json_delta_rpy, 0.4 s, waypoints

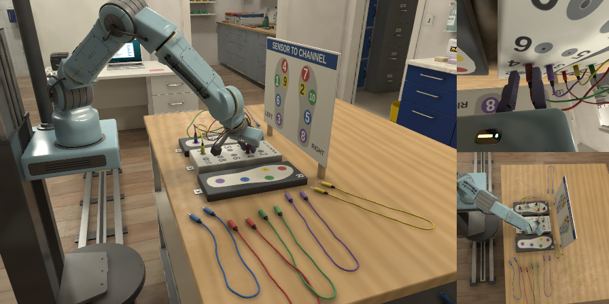R 560 -296 59, 43 31 -85, -57 82 1, 23. Base. Camera 205 -1212 480, 28 87 -41, 95 -31 0

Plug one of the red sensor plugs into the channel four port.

{"arm": {"position": {"x": -4.6, "y": 1.3, "z": 44.7}, "rotation": {"roll": -0.1, "pitch": -0.2, "yaw": -0.1}}, "base": {"forward": 0.0, "left": -0.1, "turn_left": 0.0}}
